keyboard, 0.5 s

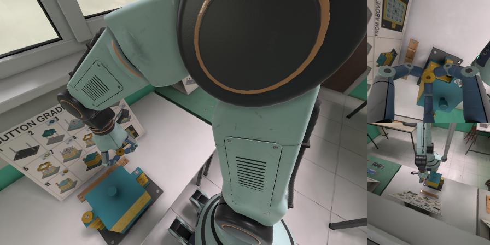R -218 469 252, -1 100 0, 69 0 -73, 23, tips 0 -21 132, 17 9 132, -17 9 132. Base. Camera 631, 0 77 64, 100 0 0

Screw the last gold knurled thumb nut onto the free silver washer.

> d54 r7 s54 q13 x15 thumb 0 0 1 index 1 0 1 middle -2 1 0
